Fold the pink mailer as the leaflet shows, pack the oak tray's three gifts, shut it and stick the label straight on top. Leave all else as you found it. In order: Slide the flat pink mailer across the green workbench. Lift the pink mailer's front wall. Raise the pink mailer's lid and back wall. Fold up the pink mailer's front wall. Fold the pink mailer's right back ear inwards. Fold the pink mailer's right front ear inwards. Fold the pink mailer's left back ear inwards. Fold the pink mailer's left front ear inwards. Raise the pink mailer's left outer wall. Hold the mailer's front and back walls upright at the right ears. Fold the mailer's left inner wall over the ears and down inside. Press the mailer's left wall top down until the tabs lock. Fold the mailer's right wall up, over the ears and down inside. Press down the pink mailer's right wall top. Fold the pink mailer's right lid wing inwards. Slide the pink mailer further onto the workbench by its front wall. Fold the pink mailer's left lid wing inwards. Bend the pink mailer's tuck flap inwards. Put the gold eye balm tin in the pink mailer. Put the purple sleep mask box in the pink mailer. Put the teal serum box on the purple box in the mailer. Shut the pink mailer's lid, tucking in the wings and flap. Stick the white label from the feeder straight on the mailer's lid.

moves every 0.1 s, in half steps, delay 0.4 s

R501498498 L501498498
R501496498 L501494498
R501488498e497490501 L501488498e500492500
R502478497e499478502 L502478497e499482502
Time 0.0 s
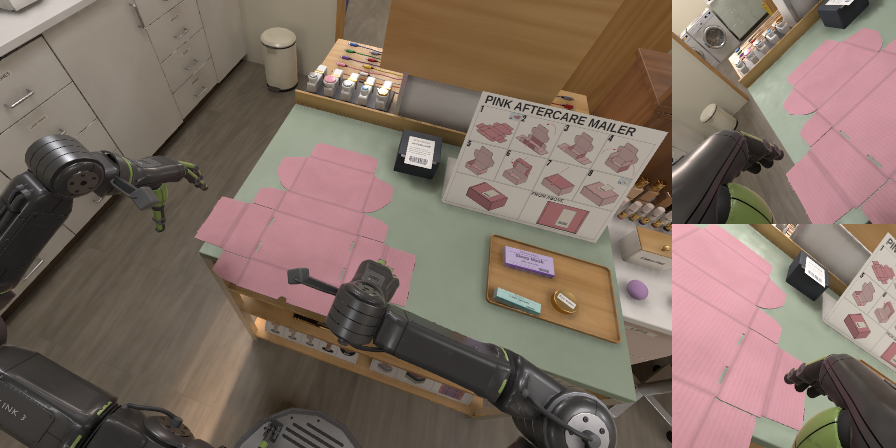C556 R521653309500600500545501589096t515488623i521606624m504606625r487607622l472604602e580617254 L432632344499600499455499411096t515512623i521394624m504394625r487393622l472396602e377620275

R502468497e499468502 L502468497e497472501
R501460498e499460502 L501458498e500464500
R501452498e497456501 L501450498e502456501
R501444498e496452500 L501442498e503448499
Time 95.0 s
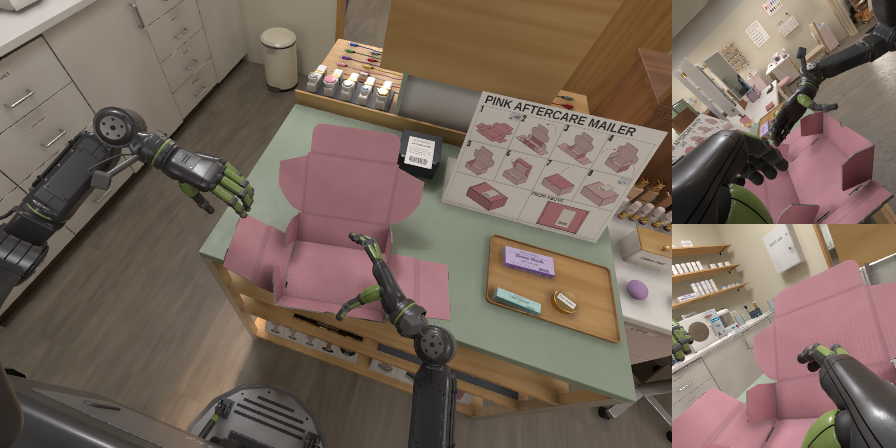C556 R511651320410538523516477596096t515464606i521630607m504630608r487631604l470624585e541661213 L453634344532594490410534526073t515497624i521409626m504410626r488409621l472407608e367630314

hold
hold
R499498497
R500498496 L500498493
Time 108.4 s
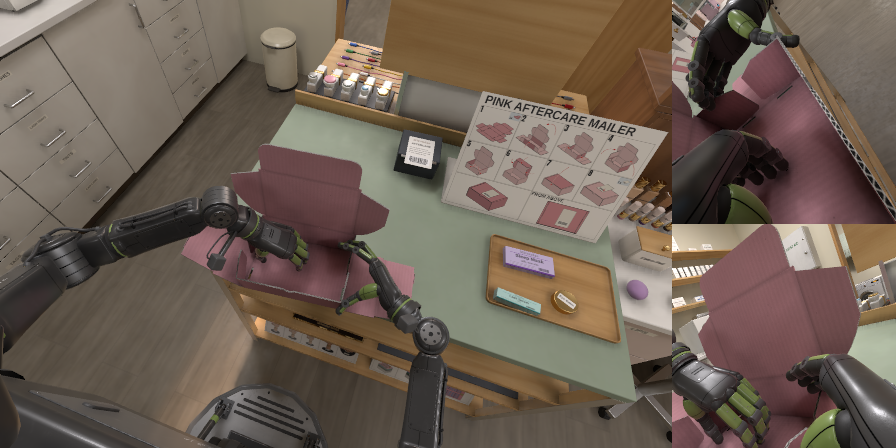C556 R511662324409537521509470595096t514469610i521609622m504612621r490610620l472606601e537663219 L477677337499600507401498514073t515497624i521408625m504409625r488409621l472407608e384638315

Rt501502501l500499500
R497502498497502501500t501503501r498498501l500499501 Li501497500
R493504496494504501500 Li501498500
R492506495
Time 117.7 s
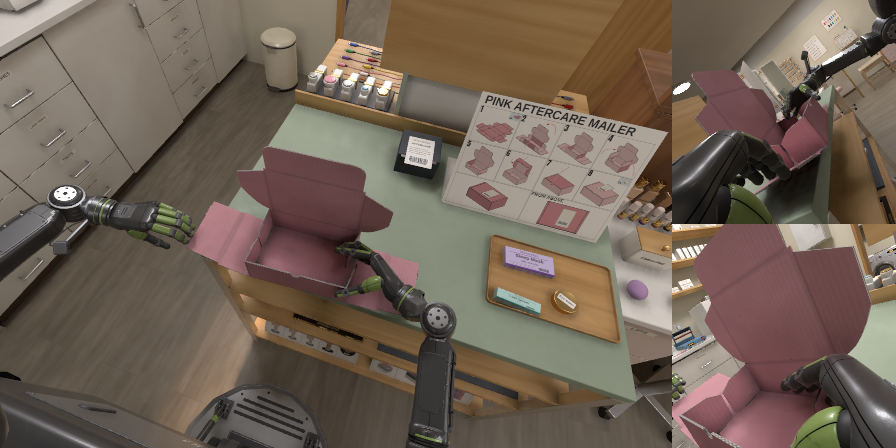C556 R512664325408539508500479598085t515500626i521597627m506603625r494609618l472598605e542661226 L415670345560580495420560508068t515497624i520420625m504409625r488409621l472407608e343634285

Rt500506501i500501500m498498501r493490503 L530478519498504492500i499508501
Rt500507501i500501500l500499500 L529478518499504490500i499509501
Rt500507501m498499500 L530478516499504490500
Rt500506500i500499500m499499499l500501500 L532478513497504489500
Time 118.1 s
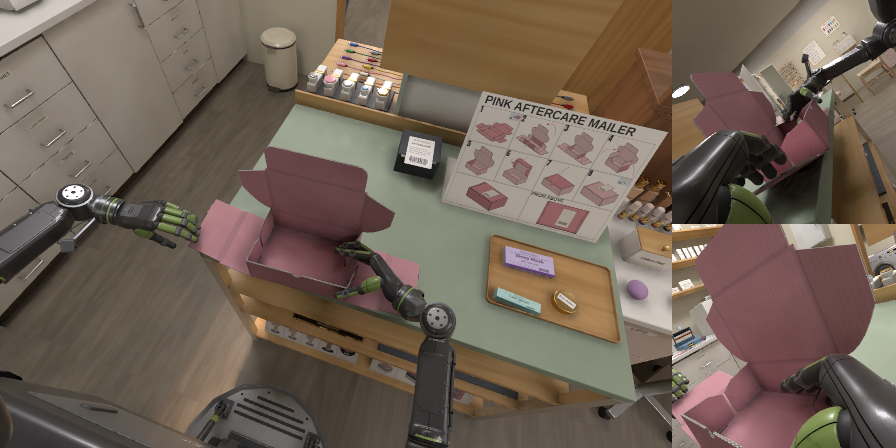C556 R511664325408538508500479598083t515500626i521595627m506602625r495608618l472598606e542661225 L420669347562578492423563510078t515497624i522399624m504409625r488409621l472407608e347637289

L532480506499504490500
Rt500505500i500499500m499499500r495498501 L531482500498504492500e514504511
Rt500504499i500498499m499498500r495496501 L532482499498502492500
Rt500502499 L532482499499502490500
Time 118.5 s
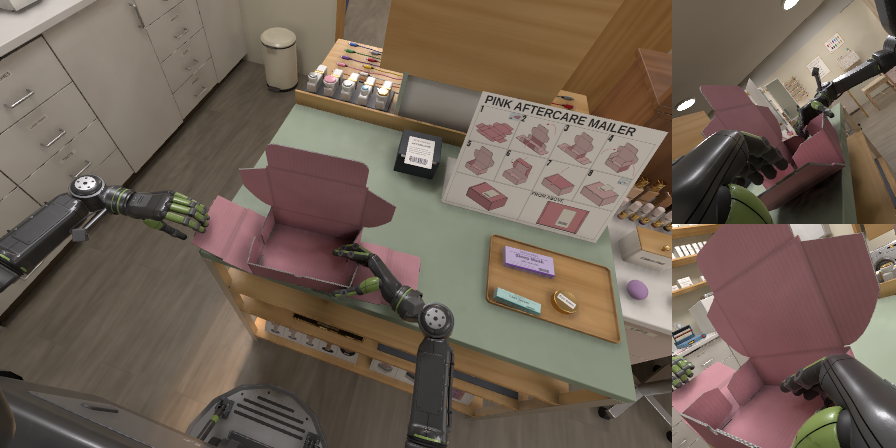C556 R511665325408538507499481598077t515505627i521595627m505600626r492599620l472595607e542661225 L426664350568573489428568511073t515497624i521409625m504409625r488409621l472407608e353639293

Rt500500499i500500499m499498500r495496501l500502499 L528484497498502492500
Ri500500499m499497500r495494501 L518490497499500494500
Rt500497499r495493501l500502499 L508494498
Rm499498500r495493501l500503499
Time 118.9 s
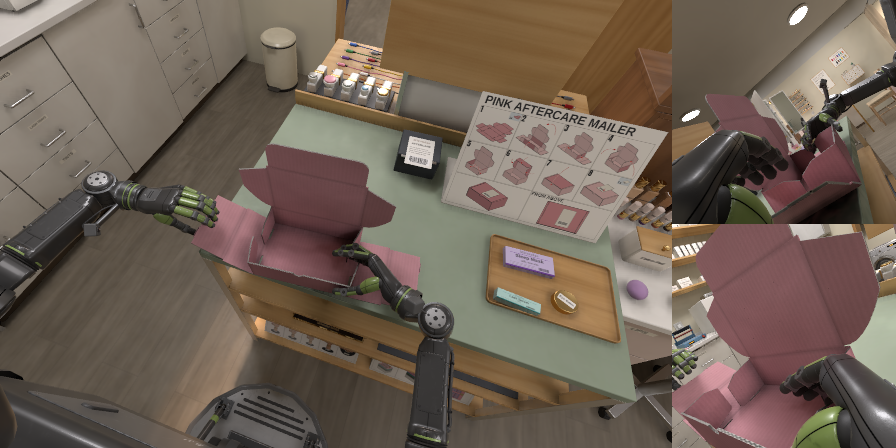C556 R511665325408538506499482598070t515510626i521592627m505598626r492598621l472597606e542661225 L433660351572568487433573512073t515497624i521409625m504409625r488409621l472407608e356641295

Rm499498500r496494501
Rt500491500i500505500m500502500r496506500
Rt500491500i500506500m500503500l500499500
Rt500490500i500506500m500504500
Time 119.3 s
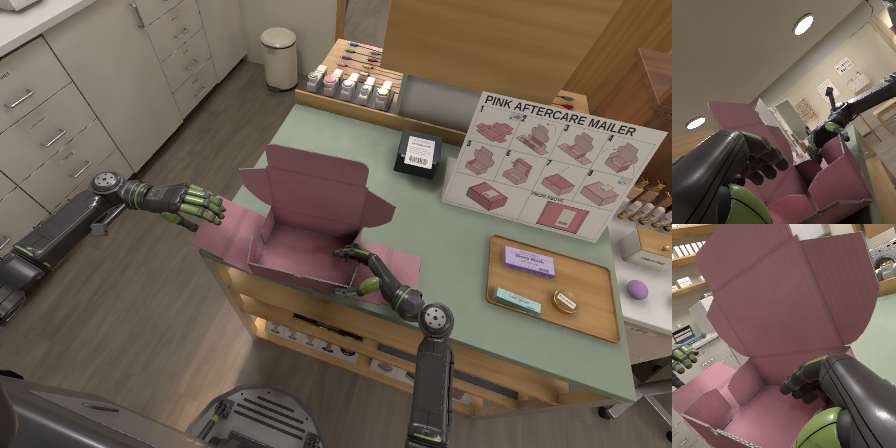C556 R511665325408538506499482598070t515508625i521591626m505595626r492593621l472599605e542661225 L436658350574565486436576512073t515497624i521409625m504409625r488409621l472407608e357642296

L499498497
hold
Rl499502499
hold
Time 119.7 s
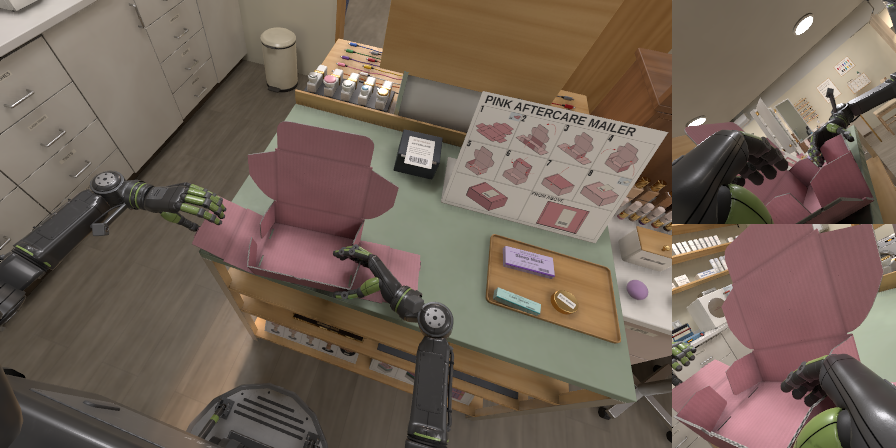C556 R511666325407538506500484599082t515499625i521597626m504597626r488597621l473598606e542661225 L436659351574565486436576511073t515497624i521409625m504409625r488409621l472407608e357642296

hold
R502498497t500489496i500511496m500512497r500512498l499514492 L479496503t500489500i500511500m500511500r500511500l501515501
R502498494t500477490i500522489m500524489r500525490l497526481 L457494508499500497500t500488500i500512500m500512500r500512500l501516501
R502498494t501472484i500528482m500525486r500526486l497527477 L444502510498498492500t500488500i500511500m500512500r500512500l500513500
